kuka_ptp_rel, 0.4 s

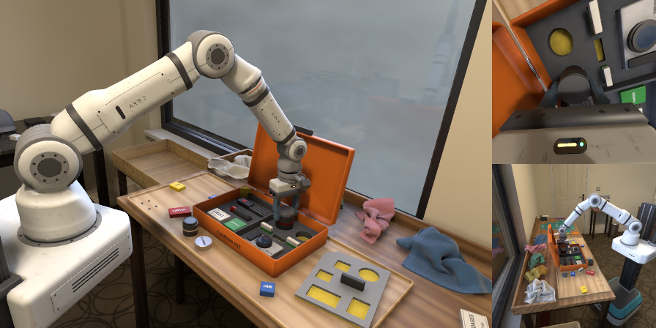R joints 39 55 85 -1 39 -89, 538 -388 77, 0 -1 -100, -77 63 -1, 57. Torso joints 573. Camera -399 -601 645, 86 33 -39, 37 -93 5

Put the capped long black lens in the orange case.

PTP_REL {A1 -0.01, A2 0.80, A3 -0.19, A4 -0.01, A5 -0.61, A6 0.02}
GRIP(47.3)
